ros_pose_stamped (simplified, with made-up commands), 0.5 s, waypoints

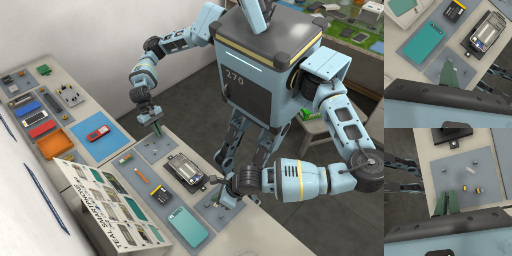R 404 -228 880, 0 48 -88, 100 0 0, 7. L 478 214 955, 25 -43 -87, -88 -48 -1, 0. Base. Camera 810 514 1845, -42 -51 -75, -74 67 -4
right_pose: {position: {x: 0.4038, y: -0.2283, z: 0.8797}, orientation: {x: -0.684, y: -0.687, z: -0.173, w: 0.174}}
right_gripper: {position: 0.0074}
left_pose: {position: {x: 0.4776, y: 0.2138, z: 0.9546}, orientation: {x: 0.829, y: -0.496, z: 0.226, w: 0.126}}
left_gripper: {position: 0.0000}
base: {forward: 0.0000, left: 0.0000, turn_left: 0.000}

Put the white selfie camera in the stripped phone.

right_pose: {position: {x: 0.4061, y: -0.2097, z: 0.9114}, orientation: {x: -0.684, y: -0.687, z: -0.173, w: 0.174}}
right_gripper: {position: 0.0044}
base: {forward: -0.0001, left: 0.0000, turn_left: 0.000}
